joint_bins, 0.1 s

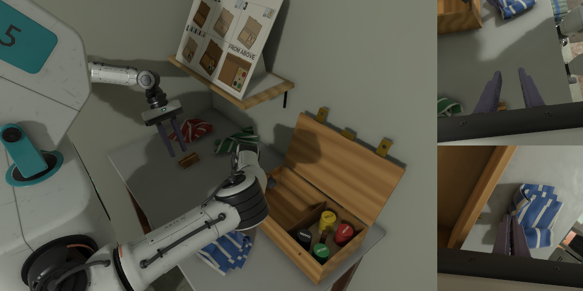R joints 97 8 -124 67 -60 81 114, 458 -101 21, -32 -14 -94, -85 -40 35, 3. L joints 112 61 -114 107 123 -64 -54, 439 190 160, 0 -50 -87, -100 -1 0, 35. Torso joints 321. Base. Camera 143 -538 818, 41 65 -64, 82 -58 -5

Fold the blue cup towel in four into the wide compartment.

128 128 128 128 128 128 128 0 128 128 128 128 128 128 128 69 128 128 128 128
